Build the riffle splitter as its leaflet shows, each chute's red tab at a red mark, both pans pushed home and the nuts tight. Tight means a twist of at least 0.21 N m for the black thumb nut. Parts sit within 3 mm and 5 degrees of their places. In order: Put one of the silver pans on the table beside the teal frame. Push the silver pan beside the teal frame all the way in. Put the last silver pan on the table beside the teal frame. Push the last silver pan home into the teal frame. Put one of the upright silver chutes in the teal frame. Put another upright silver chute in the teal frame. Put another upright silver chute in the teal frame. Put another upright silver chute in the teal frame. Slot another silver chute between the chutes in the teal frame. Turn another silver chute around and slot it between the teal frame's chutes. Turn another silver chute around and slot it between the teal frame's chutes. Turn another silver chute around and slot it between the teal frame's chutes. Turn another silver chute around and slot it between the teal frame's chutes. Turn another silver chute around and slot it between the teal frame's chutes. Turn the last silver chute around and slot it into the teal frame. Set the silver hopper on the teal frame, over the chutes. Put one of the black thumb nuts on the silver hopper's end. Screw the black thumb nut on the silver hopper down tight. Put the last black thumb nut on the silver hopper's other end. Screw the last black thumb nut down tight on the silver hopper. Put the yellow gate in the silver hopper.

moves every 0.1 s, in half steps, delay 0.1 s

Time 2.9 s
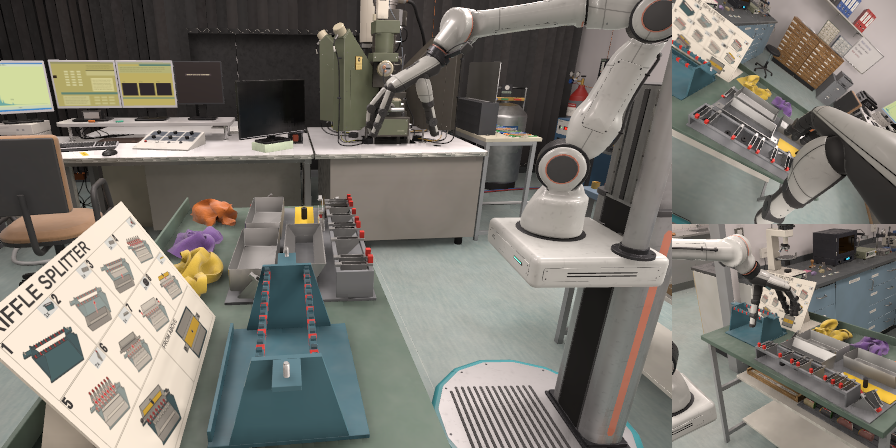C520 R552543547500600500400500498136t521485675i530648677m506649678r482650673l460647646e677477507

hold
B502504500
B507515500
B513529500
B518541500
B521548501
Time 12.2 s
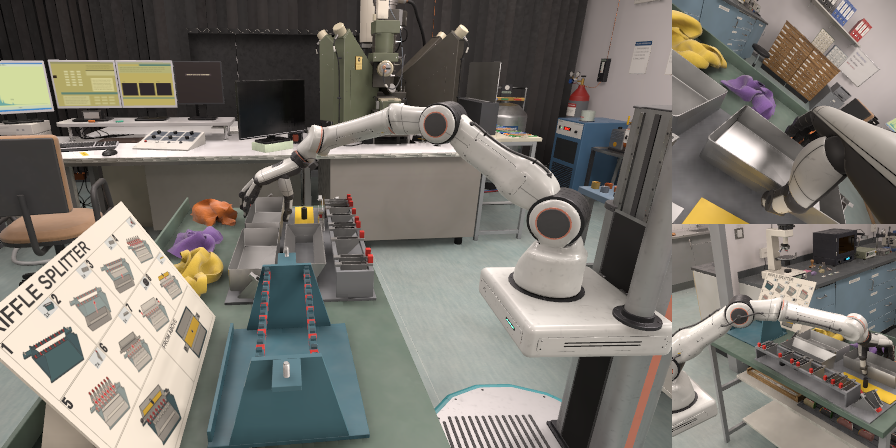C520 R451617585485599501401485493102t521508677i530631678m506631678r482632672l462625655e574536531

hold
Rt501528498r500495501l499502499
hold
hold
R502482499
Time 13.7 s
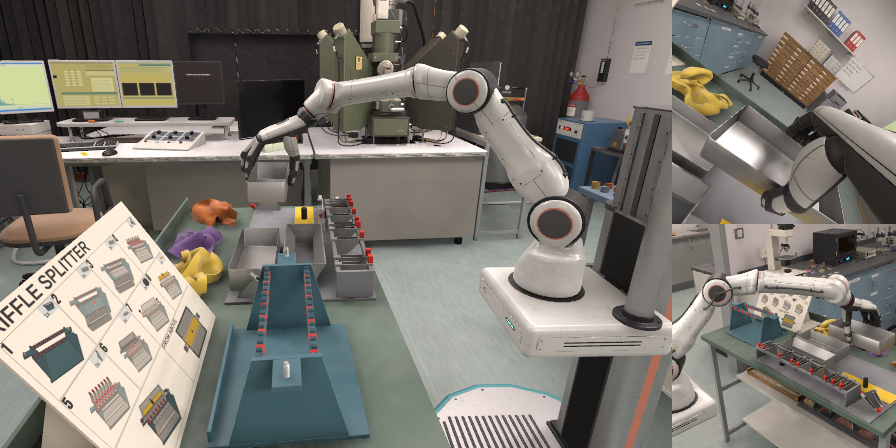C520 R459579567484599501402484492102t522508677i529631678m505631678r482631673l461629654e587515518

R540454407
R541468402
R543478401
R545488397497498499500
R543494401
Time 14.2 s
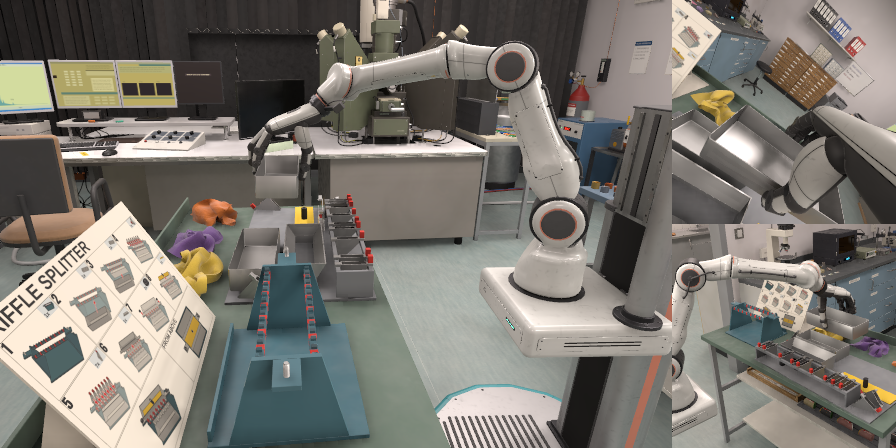C520 R469570541483599501402484492102t522508677i529631678m506631678r482631673l461629654e603502503

R542498399
R543496398
R546496399500498500500t499528498i501485500
R546496399
R543496398
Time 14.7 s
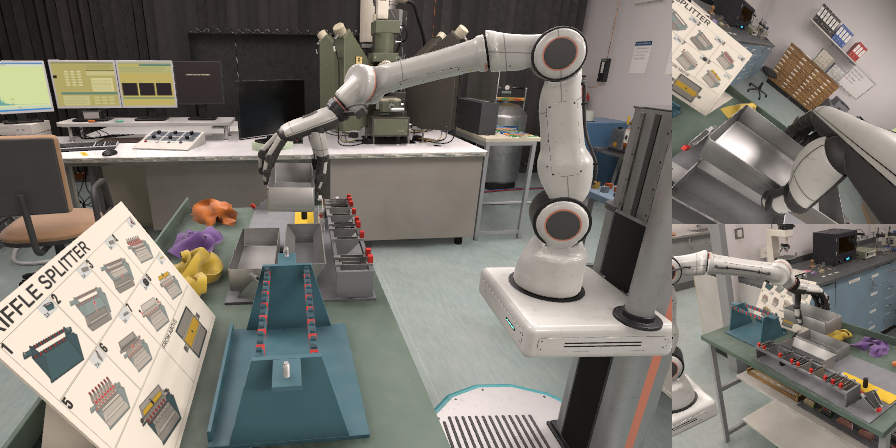C520 R481571513482598501402483492101t521508677i530631678m506631678r482631673l461629654e620496491

R541496402
R543496401
R543496401497498499500
R545498400
R543498401
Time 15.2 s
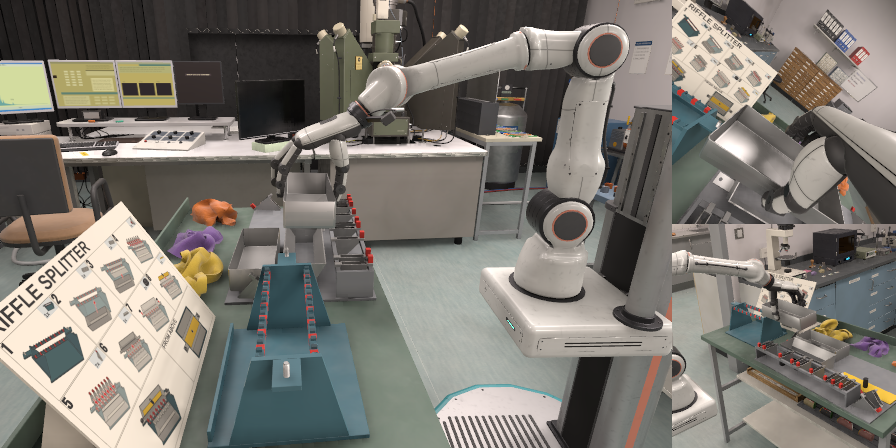C520 R492570486482598501402482491101t521508677i530630678m506631678r482631673l461629654e636494486

R543496401
R542496399
R543496401497498499500
R543498401
R545500400
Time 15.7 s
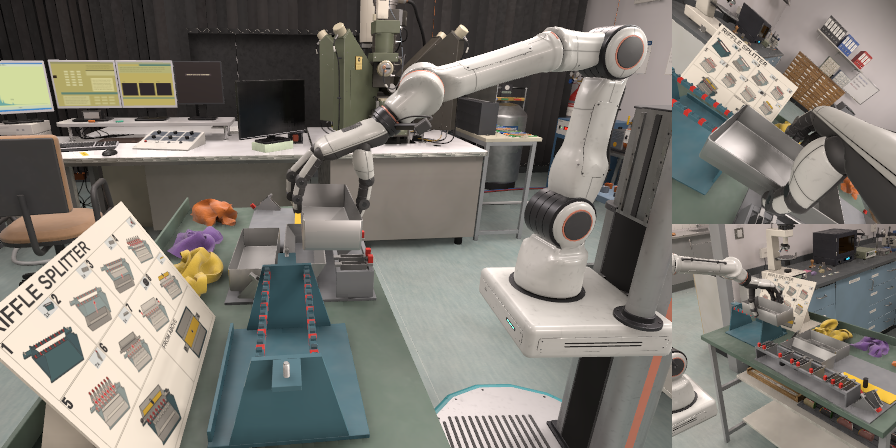C520 R503570459482598501402482491101t521508677i530630678m506631678r482631673l461629654e646495489

R543506401
R541514402497498499500
R541524405
R540538407
R537550417
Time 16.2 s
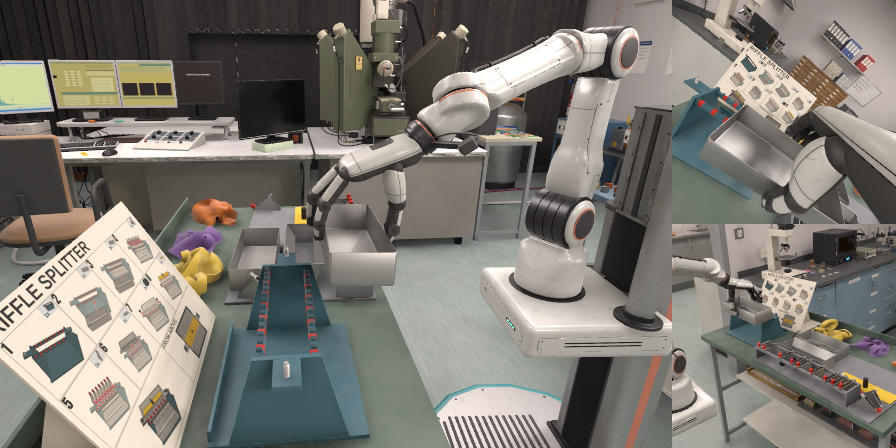C520 R514575431481598501402481491101t521508677i530630678m506631678r482631673l461629654e645495492

R533566426
R530578433496496498500
R526584440
R523586447
R519582456t500528498i499487501r500496500
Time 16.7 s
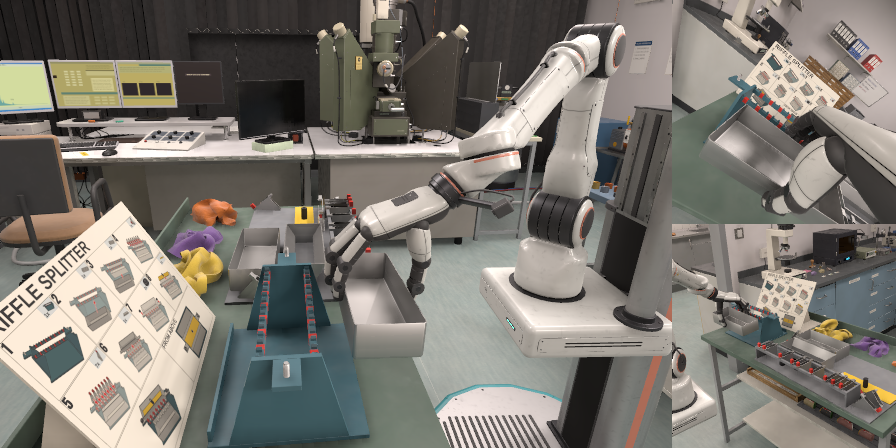C520 R522595412482598500402482490101t521508677i530630678m506631678r482631673l461629654e635494487

R515570471
R510554486
R505536497
R501516502
hold
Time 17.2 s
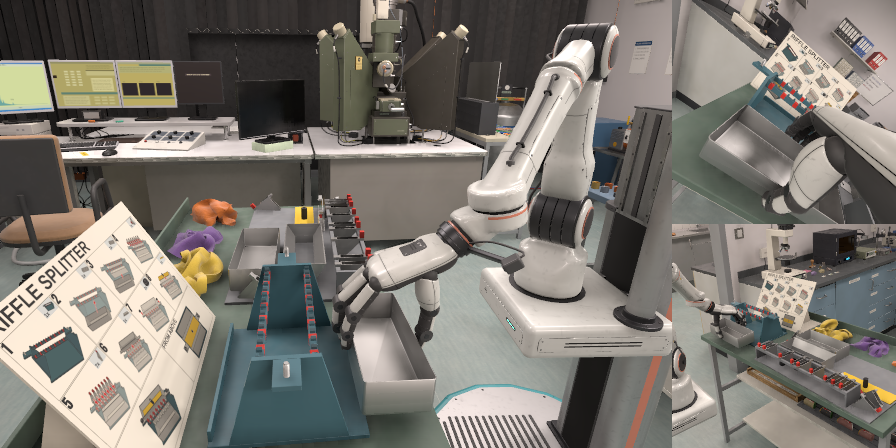C520 R525611406482598499402482489102t521508677i530631678m506631678r482631673l461629654e627495478

hold
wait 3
R500496504
R500496507
hold
hold
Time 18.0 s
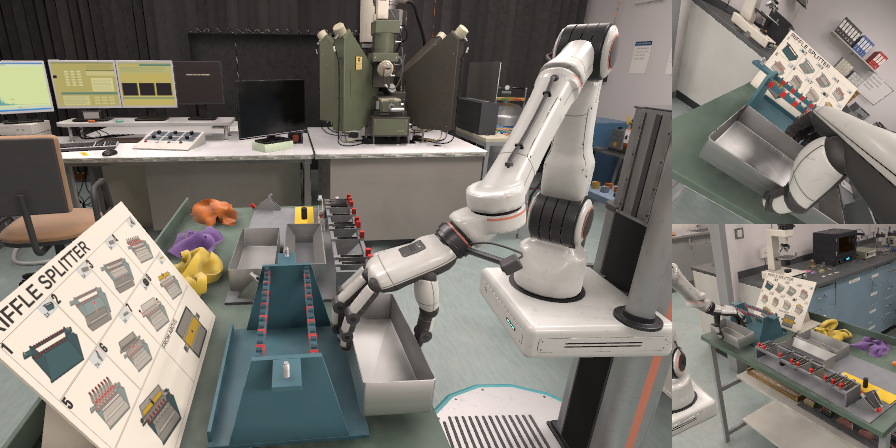C520 R525611406482598499402482489102t521508677i530631678m506631678r482631673l461629654e627495478

hold
R497508502502500503500
R492518503506500506500
R488520503506502506500
R482514502503502508500
